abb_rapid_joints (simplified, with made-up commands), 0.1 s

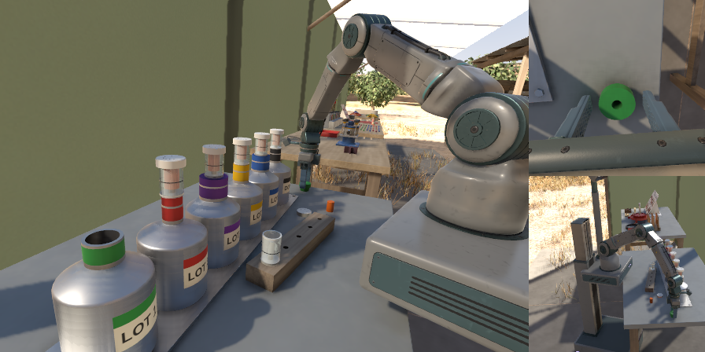R joints 23 55 -8 85 9 40 -54, 578 -280 31, 1 -1 -100, 33 -94 1, 63. Torso joints 517. Base. Camera 49 613 338, 61 -75 -27, -76 -64 6
MoveAbsJ [23.5,54.9,-7.5,85.0,9.3,40.3,-54.4], v10, fine, tool0;
g_MoveTo 63.4;
Set_torso [517.4];
Set_base [0.0,0.0,0.0];

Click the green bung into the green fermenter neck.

MoveAbsJ [23.5,55.0,-7.5,84.9,9.3,40.3,-54.4], v10, fine, tool0;
g_MoveTo 31.4;
